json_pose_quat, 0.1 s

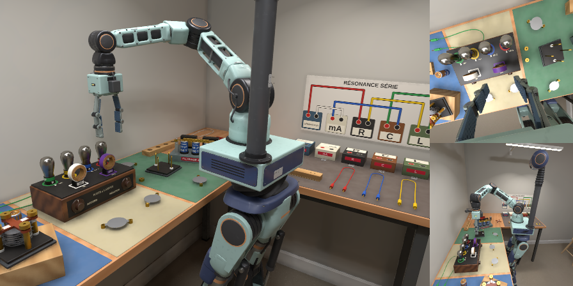R 420 258 250, 0 0 -100, 14 -99 0, 69. Base. Camera -499 839 536, 59 -75 -30, -78 -63 3
{"arm": {"position": [0.420, 0.258, 0.250], "rotation": [0.002, 0.998, 0.068, 0.000], "gripper": 0.069}, "base": [0.000, 0.000, 0.000]}

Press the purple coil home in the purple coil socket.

{"arm": {"position": [0.381, 0.253, 0.263], "rotation": [0.004, 0.998, 0.068, -0.002]}}
